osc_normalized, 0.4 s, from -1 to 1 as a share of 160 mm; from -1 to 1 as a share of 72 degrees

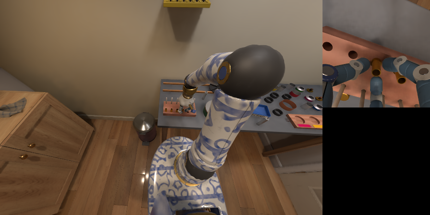R 400 -22 60, 0 0 -100, 27 96 0, 22, tips 0 -19 147, 16 9 146, -17 10 146. Base. Camera 11 147 672, 56 -3 -83, -5 -100 0

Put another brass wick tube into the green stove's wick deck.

[0.000, 0.000, 0.000, 0.000, 0.000, 0.000, 0.89, 0.000, 0.035, 0.000, -0.026, -0.013, 0.001, 0.025, -0.013, 0.000, 0.000, 0.000, 0.000]
